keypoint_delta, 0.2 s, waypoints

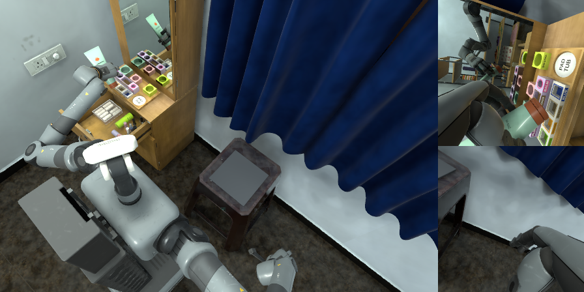R 365 1233 186, -1 100 0, 85 0 53, 96, tips 17 -13 122, 29 106 123, 6 107 125, -18 107 121. L -419 1066 982, -33 78 54, -81 7 -59, 42, tips 17 -16 124, 26 -74 125, 6 -75 125, -14 -43 56. Base. Camera 1365, 10 86 50, 99 -11 0

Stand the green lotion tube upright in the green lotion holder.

R500500500 L514511525500473537478475516t502481496i499510498m500510497r500500500 B500500500
